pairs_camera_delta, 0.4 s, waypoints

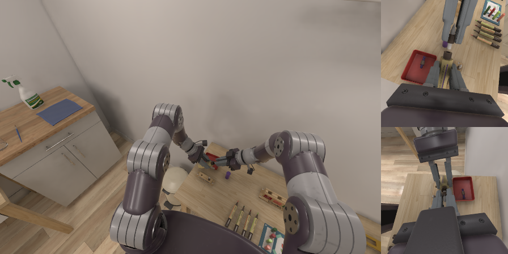R 147 184 803, -67 31 68, 33 -69 64, 12. L 96 205 851, 66 66 35, -33 68 -65, 27. Base. Camera 845, 0 -69 -73

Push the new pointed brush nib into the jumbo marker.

R: position x=-2 y=+2 z=+3 rotation rx=+0.0 ry=+0.1 rz=-0.1 grip=-12 | L: position x=+0 y=+0 z=+0 rotation rx=+0.0 ry=-0.1 rz=+0.0 grip=-27 | base forward=+0 left=+0 turn_left=+0.0
